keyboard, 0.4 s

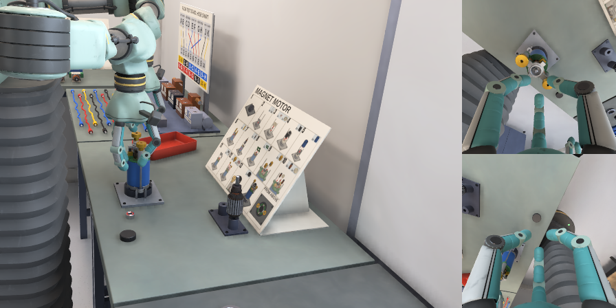R -178 377 912, 0 100 0, -98 0 -20, 30, tips 0 -23 147, 20 11 147, -19 11 146. L -201 376 1149, -1 100 -1, 100 1 10, 32, tips 0 24 146, 21 -12 147, -21 -12 147. Base. Camera 1378, 3 36 93, 100 -8 0

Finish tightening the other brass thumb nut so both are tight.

L> d4 s12 q38
